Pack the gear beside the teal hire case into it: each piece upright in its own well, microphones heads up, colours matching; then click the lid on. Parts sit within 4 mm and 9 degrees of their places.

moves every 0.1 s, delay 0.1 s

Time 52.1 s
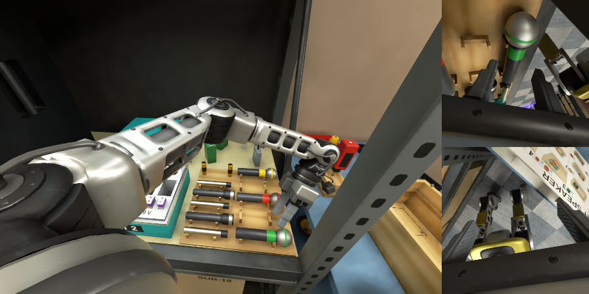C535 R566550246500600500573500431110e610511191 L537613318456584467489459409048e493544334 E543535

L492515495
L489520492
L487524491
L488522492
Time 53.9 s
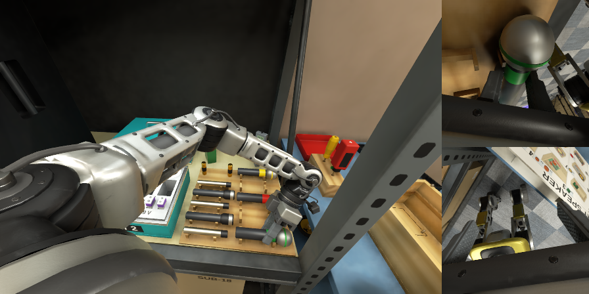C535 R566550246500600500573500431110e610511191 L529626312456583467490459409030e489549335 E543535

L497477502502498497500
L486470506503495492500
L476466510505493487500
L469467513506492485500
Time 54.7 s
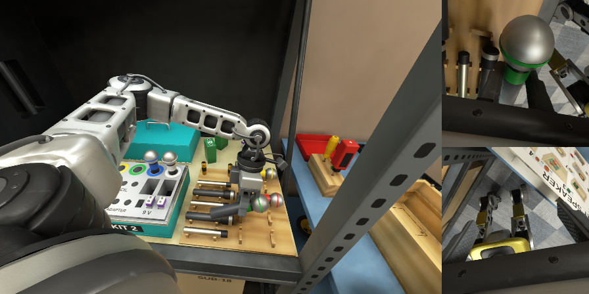C535 R566550246500600500573500431110e610511191 L509603321491597475498475403030e449535342 E543535

L461475518506491486500
L460475519506491486500
L459475519506491486500
L459475519507490486500
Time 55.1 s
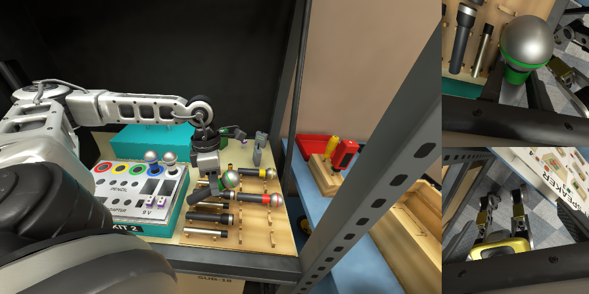C535 R566550246500600500573500431110e610511191 L490590330519597487508485401030e408536323 E543535

L459476520507490486500e453520442
L458476521507490486500e464525442
L458476521506490486500
L457477522507490487500
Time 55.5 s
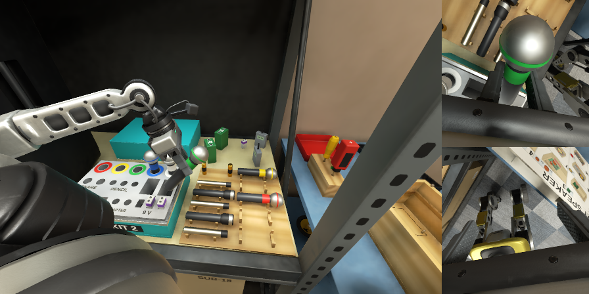C535 R566550246500600500573500431110e610511191 L471579339541591502521493403030e391546298 E543535

L457478523507490487500e489520457
L457479523507490487500e494521463
L456480524508490487500e498520470
L456482525508490487500e501518477
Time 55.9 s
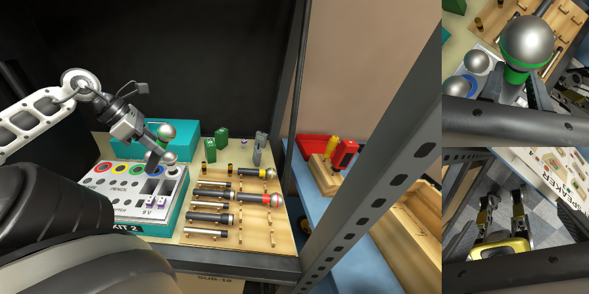C535 R566549246500600500573500431110e610511191 L452570349557579520535498406030e388555281 E543535

L455486526508490487500e503516484
L455493527508489487500e504516488
L457501527508489488500e505518491
L464516525508490488500e508523491
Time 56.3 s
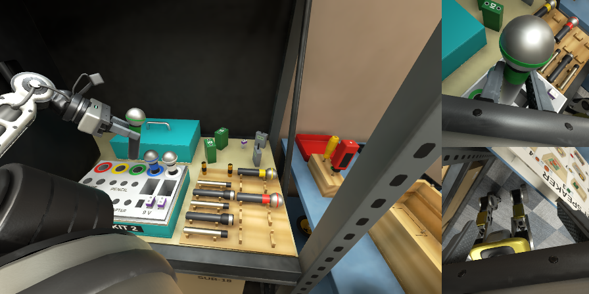C535 R566550246500600500573500431110e610511191 L434567360566565536547500412030e389560276 E543535

L471530521508490488500
L481538514508490488500
L490538507508491490500
L496529502506494493500e504507482
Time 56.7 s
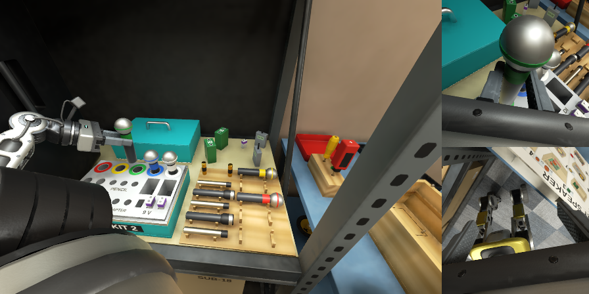C535 R566549246500600500573500431110e610511191 L423582368570545555561501421030e395575269 E543535

L498517500503497495500e493487486
L498508500501498498500e493487493
L499502500e497495498
hold
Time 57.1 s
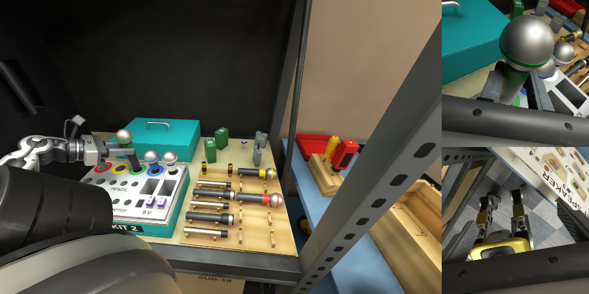C535 R566549246500600500573500431110e610511191 L422587368570540559564500423030e393572265 E543535

hold
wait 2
L501501500
L501503501e498495501
L500507501499500499500e497493501
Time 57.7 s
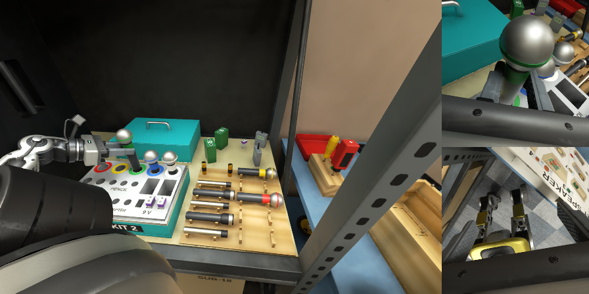C535 R566549246500600500573500431110e610511191 L422588368570541559564500423030e393570265 E543535

L500511501e497495501
L501519500500500500500e497496500
L500526500e497495501
L500530500e498495503
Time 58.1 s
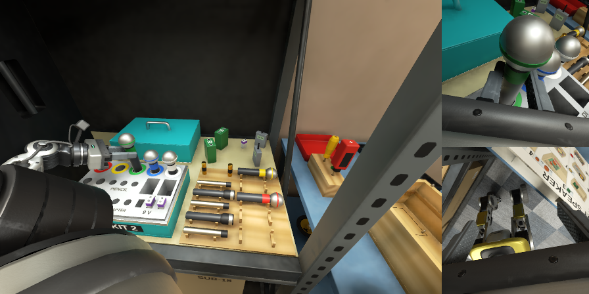C535 R566549246500600500573500431110e610511191 L422595369570541558564500423030e392568265 E543535

L500530499e498496504
L500522499e499498504
L500512500e499498503
L500505500
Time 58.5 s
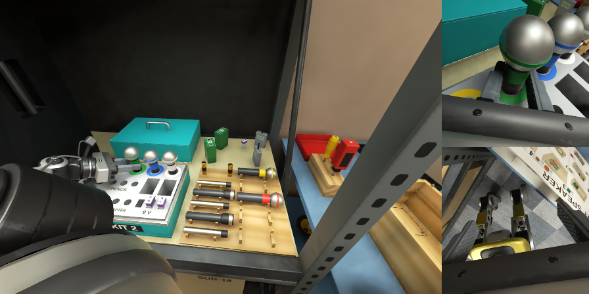C535 R566549246500600500573500431110e610511191 L422606369570541558564500423030e391567267 E543535

hold
hold
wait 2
L500499500500500500510
L500499500500500500508
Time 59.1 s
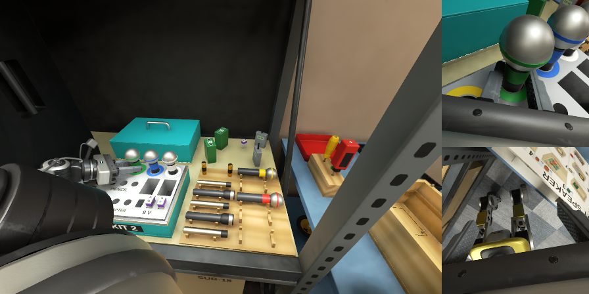C535 R566549246500600500573500431110e610511191 L422607369570541558564500423030e391567267 E543535

hold
hold
L499499498
L496494496e497493497
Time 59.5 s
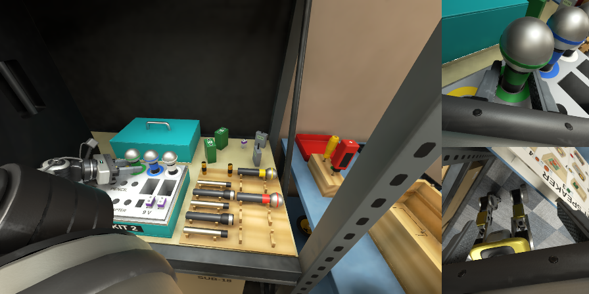C535 R566549246500600500573500431110e610511191 L422607368570541558564500423038e391567267 E543535

L492486493e493483494
L487478490e491475491
L486473486499501501500e489464490
L487471482497501503500e490458487
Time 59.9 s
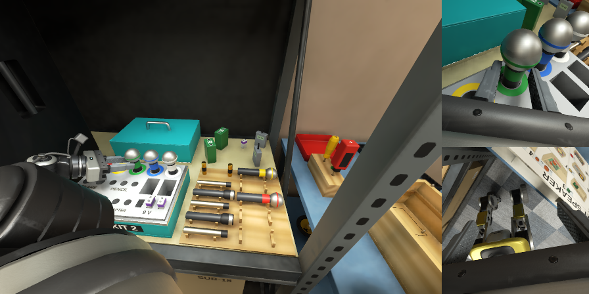C535 R566549246500600500573500431110e610511191 L417598364570542558564500423038e387556263 E543535

L498476479494503506510e493458488
L514486477491505510500
L526494478490507512500
L532499481490508513500
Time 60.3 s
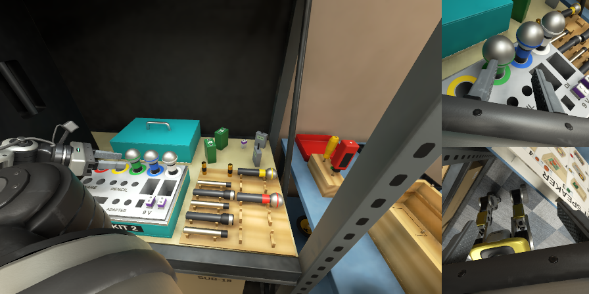C535 R566550246500600500573500431110e610511191 L421591354567558547558499419048e385537260 E543535

L535502483489508513500
L536504485489508513500
L537504486490508513500
L537504487491508512500
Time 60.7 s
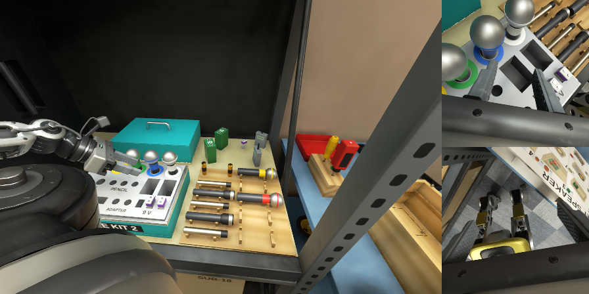C535 R566550246500600500573500431110e610511191 L435592348558575531550497413048e386522266 E543535

L538505489491509512500
L539505490491509513500
L540505490492509513500e518482545
L540505491492510513500e518494547
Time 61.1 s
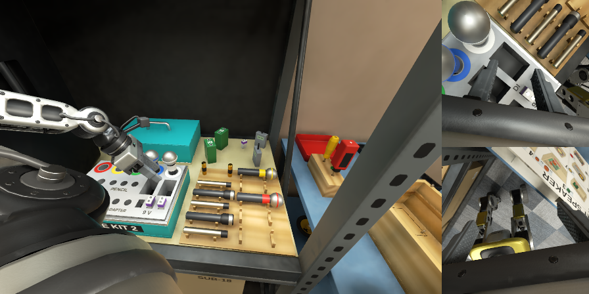C535 R566550246500600500573500431110e610511191 L455594342543590510537493407048e393506289 E543535

L540505493493510513500e519504549
L542505494493510514500e518518551
L541505495494510513500
L537504498496509512500
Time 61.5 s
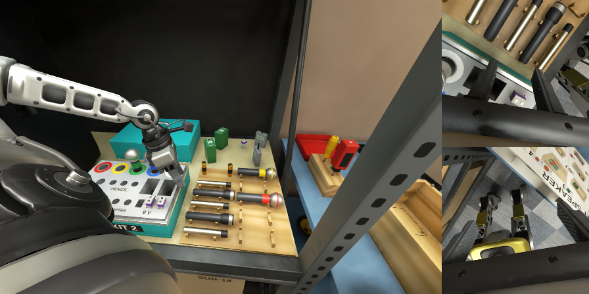C535 R566549246500600500573500431110e610511191 L471596339526597496525489404048e400509306 E543535

L534503499497508511500
L531504499498506510500
L529504500499506509500e534577527
L528503500499506509500e543559523
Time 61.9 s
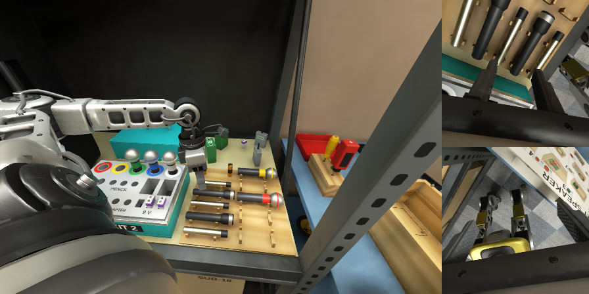C535 R566549246500600500573500431110e610511191 L485598339509599490516489402048e409538324 E543535

L534504500499508511500e556543525
L541506501499510514500e568529526
L546506503500510516500e574511524
L546506503501510516500e573497519
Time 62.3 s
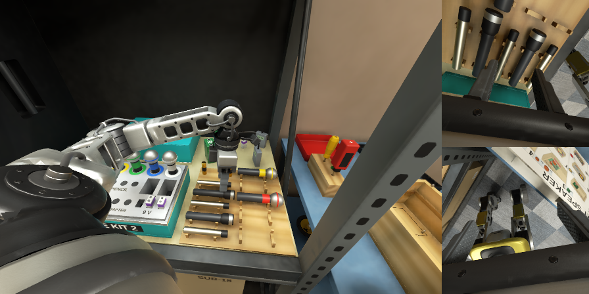C535 R566549246500600500573500431110e610511191 L501600339489599488506489401048e433559335 E543535

L545506504502509516500e571490512
L545507505502508516500e571484505
L545509506503508516500e572480497
L544512507503508515500e573480488
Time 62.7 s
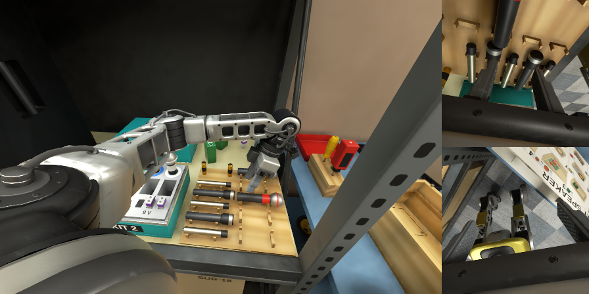C535 R566550246500600500573500431110e610511191 L522603342463593494495491400048e466555340 E543535

L541515506504505512500e567483481
L537518506506503508500e557491475
L527517504505501503500e540495479
L516515501504500500500e522497487
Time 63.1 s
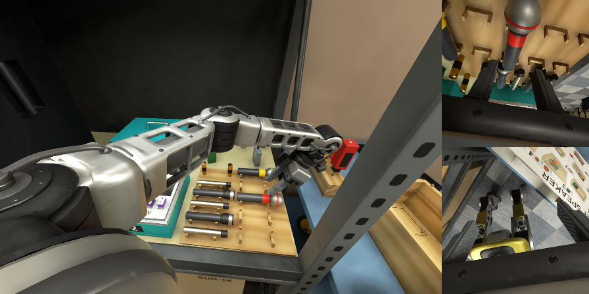C535 R566550246500600500573500431110e610512191 L538610344447585503489497401048e496548332 E543535

L507510500e509499494
L502504500
L500502500
hold
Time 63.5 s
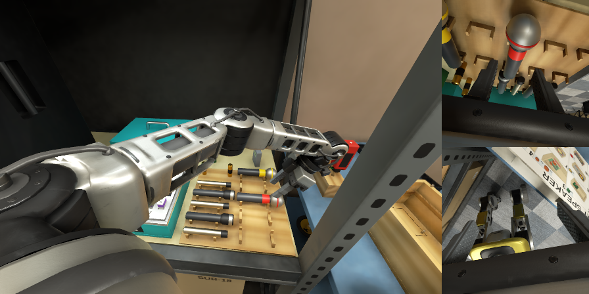C535 R566550246500600500573500431110e610511191 L541613345447585505490500401048e502547328 E543535

hold
hold
L496507500
L492515500
L488521501
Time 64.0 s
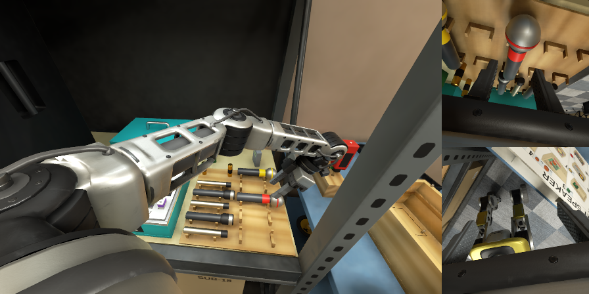C535 R566550246500600500573500431110e610511191 L540615345447585505490500401048e501549329 E543535

L486524501
L486523501500501500500
L488519501
L493513501
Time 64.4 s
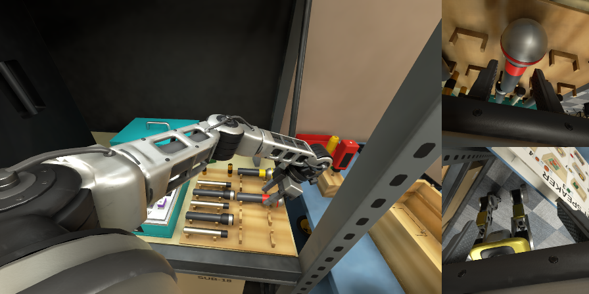C535 R566550246500600500573500431110e610511191 L535624345447585506489500401048e497552330 E543535

L496507501
hold
hold
L500500499500500500460
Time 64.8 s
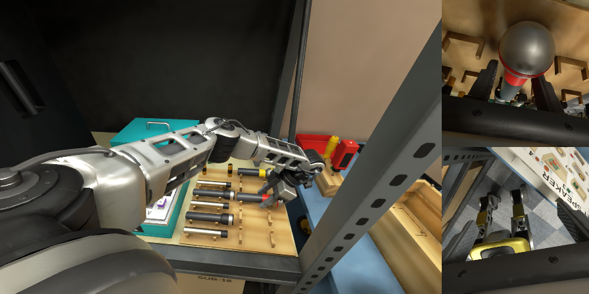C535 R566550246500600500573500431110e610511191 L533628346447585506489500401048e496554331 E543535

L500500500500500500460
L500500500500500500460
L500500500500500500490
L500500500500500500490
L500500500500500500490
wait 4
L500497500
L500493500
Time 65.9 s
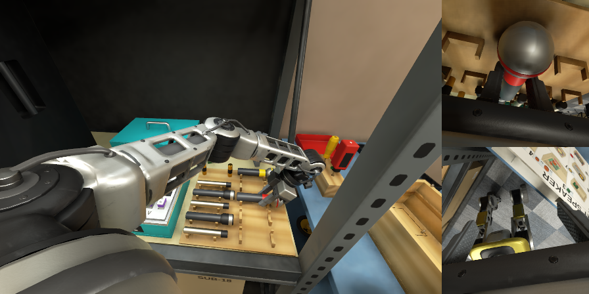C535 R566550246500600500573500431110e610511191 L533628345447585506489500401030e496554331 E543535

L500484501501499499500
L499475501503498497500
L496465505507495494500
L493459509511493491500
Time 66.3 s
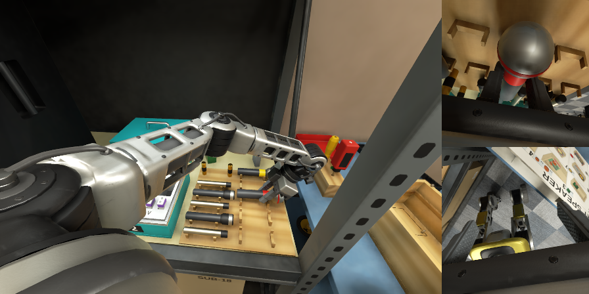C535 R566550246500600500573500431110e610511191 L532621346449586507490502401030e493550333 E543535

L487458513513492490500
L482460516513492490500
L478463519513492489500
L475465520513493489500
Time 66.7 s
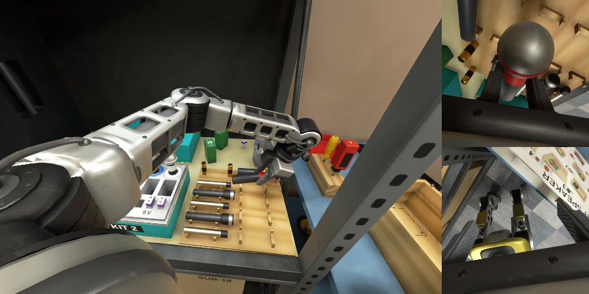C535 R566550246500600500573500431110e610511191 L526602352463591520505524403030e473537342 E543535

L472467520512493488500
L470468520512493488500
L468470520512493488500
L466472519511493488500
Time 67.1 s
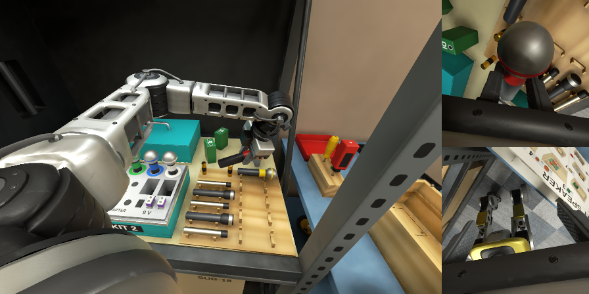C535 R566550246500600500573500431110e610511191 L515589360476591533519538409030e456532343 E543535

L464473518511492487500
L463474518511492487500
L461476516511493487500
L460478515510493487500
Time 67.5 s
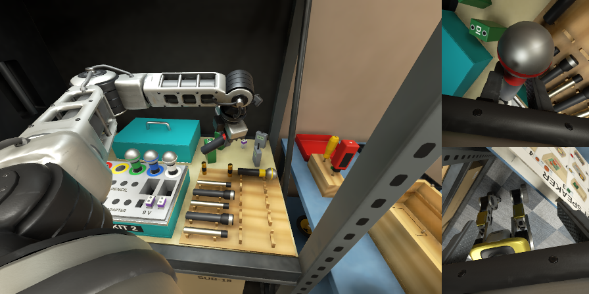C535 R566550246500600500573500431110e610511191 L499577369490588547538547420030e433531338 E543535

L458479514510492486500
L457481512510492486500
L456483510510492486500
L455484508509492486500
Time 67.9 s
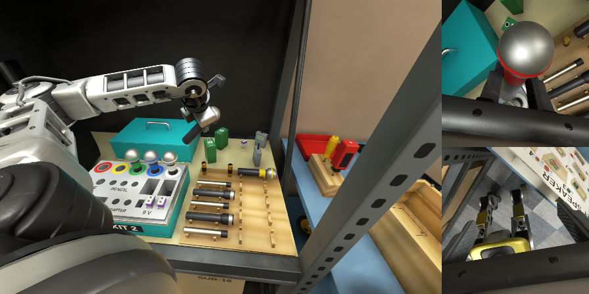C535 R566550246500600500573500431110e610511191 L478567375503579561559547435030e405536320 E543535

L453486506508492486500e464518453
L453488505508491486500e468521451
L453491503508491486500e475521450
L452494501508491486500e480521448
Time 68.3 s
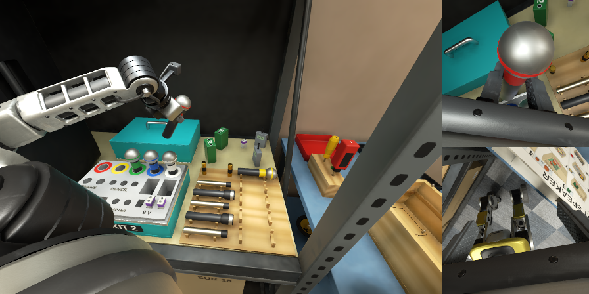C535 R566549246500600500573500431110e610511191 L460562378510571570575541448030e394542305 E543535

L451497499507491485500e485522447
L451499497507490485500e492524450
L452501496507490486500
L453505495507490486500
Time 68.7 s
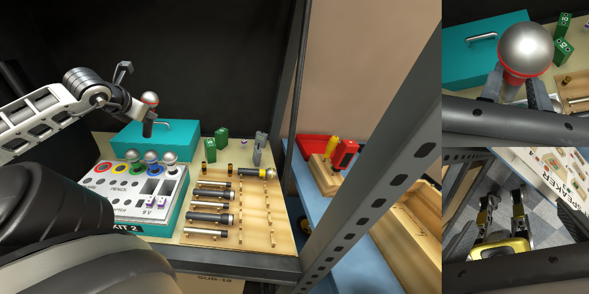C535 R566549246500600500573500431110e610511191 L435561378515558580591525466030e387554276 E543535

L453509493506489486500
L456511493505489487500
L469510495503493491500e502501474
L481508497501496496500e493471480
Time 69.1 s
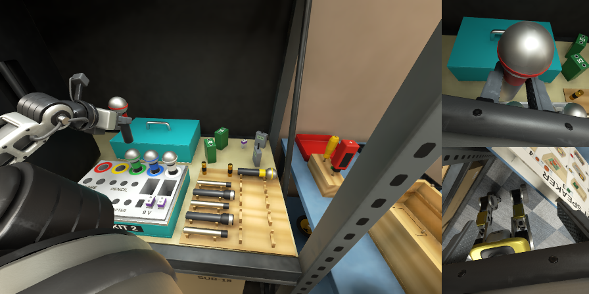C535 R566550246500600500573500431110e610511191 L418564375513548587598509480030e389561263 E543535

L486507497500498498500e489442485
L486505497500498499500e492432491
L487505497501498498500e498436498
L487506498501498498500e501450500
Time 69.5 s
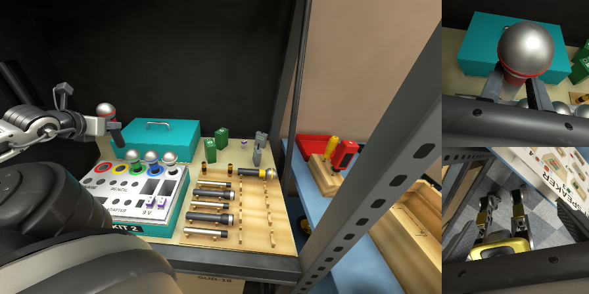C535 R566550246500600500573500431110e610512191 L410568374511547587599505485030e385541257 E543535

L485509497500499498500e504462505
L473519495498499498500
L463529495496498499500
L462532496496497499500
